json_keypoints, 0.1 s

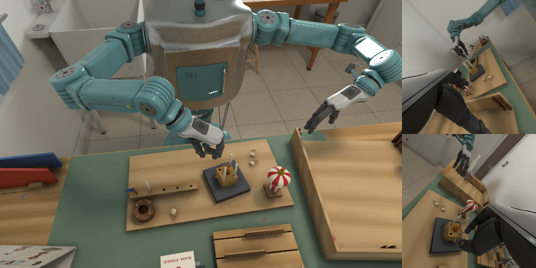R 579 -49 152, 2 5 -100, 37 93 5, 7, tips 15 31 124, 15 62 125, 7 44 70. L 510 313 133, 8 -25 -97, -33 91 -26, 96, tips 15 12 123, 21 -106 124, 4 -106 125. Base. Camera 942 -123 668, -64 10 -76, 16 99 -1
{"right": {"points": [576.2, -54.6, 272.0, 573.8, -61.4, 151.4, 583.9, -36.1, 152.9], "thumb": [14.8, 30.6, 124.1], "index": [15.3, 62.5, 124.9], "middle": [6.6, 43.5, 70.3]}, "left": {"points": [499.4, 342.7, 249.4, 490.5, 365.8, 118.4, 528.7, 260.5, 148.6], "thumb": [15.2, 12.0, 123.1], "index": [21.2, -105.7, 124.2], "middle": [4.1, -106.2, 125.3]}, "base": [0.0, 0.0, 0.000]}

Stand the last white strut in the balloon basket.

{"right": {"points": [581.8, -106.5, 263.9, 580.0, -113.8, 143.4, 587.5, -87.1, 144.9], "thumb": [14.8, 30.6, 124.0], "index": [15.0, 62.3, 124.8], "middle": [6.6, 43.5, 72.3]}, "left": {"points": [499.1, 342.8, 249.0, 490.2, 365.9, 118.1, 528.4, 260.6, 148.2]}, "base": [0.0, 0.1, 0.000]}
